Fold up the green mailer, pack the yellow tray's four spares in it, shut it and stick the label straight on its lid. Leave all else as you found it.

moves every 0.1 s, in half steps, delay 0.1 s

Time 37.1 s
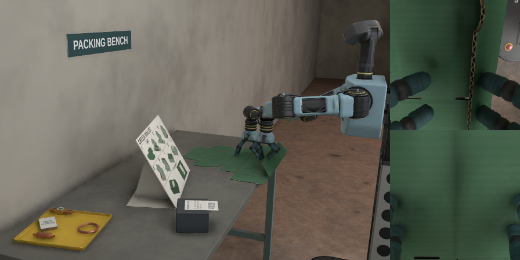C515 R571676784500600500407499536112t519434631i519567631m481567631r481434631e646621800 L585668746500600500593500463041t519528613i519472613m481471613r481528612e589590673

Ri500497502r500506502
Rt500505502
Lr500499500
Lr500500501
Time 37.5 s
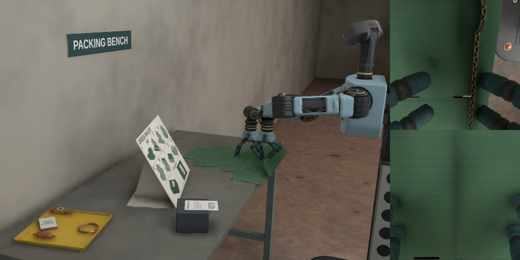C515 R571676784499600500407499536112t519434631i519566631m481566631r481434630e646621800 L586667746500600500593500463041t519528613i519472613m481471613r481528612e589590673

Rm500496502r500506503 L505478493t500513513i500487515m500487515r500515516e498482488
L516438478502498499500t500530519i500474518m500474518r500531519e494460472
R503506501503500501500 L507418458510486488500t500525517i500477515r500530516
R503484501502500499500r500507503 L480426436522468473500t500511507m500486506r500517507
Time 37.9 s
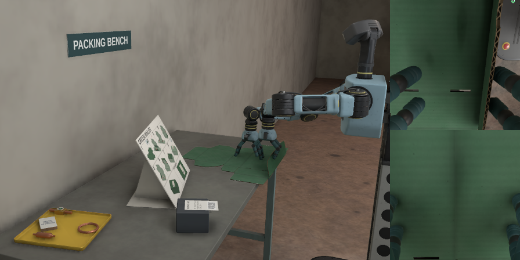C515 R571676784499600500407499536112t519434631i519566631m481566631r481433631e646621800 L587662744500600501593500464079t519550629i519455628m481455628r481549629e588588671

R514468488i500497501 L449446421535450459500t500501501r500503502
R536460465500500500500 L429466413542440451500r500496500
R564464441t500498499i500500499m500501499r500499499 L423480410546436446500t500499499r500495499
R585476426t500496498i500502499m500503499r500495498e539532518 L420486413546434446500
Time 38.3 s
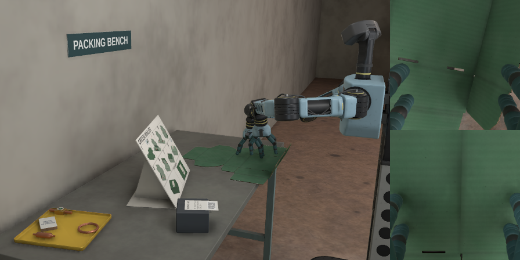C515 R574672781500600500407500536109t519438633i519564632m481563633r481439633e647621802 L580654733518596521598484487093t519555632i519446631m481446631r481556633e589587651

R583498427e537534510 L415492420546434446500
R565524443m500502499 L411496434546434446500
R542542464t500499500 L406502450546434446500r500500499
R523546483 L404506467546432446500
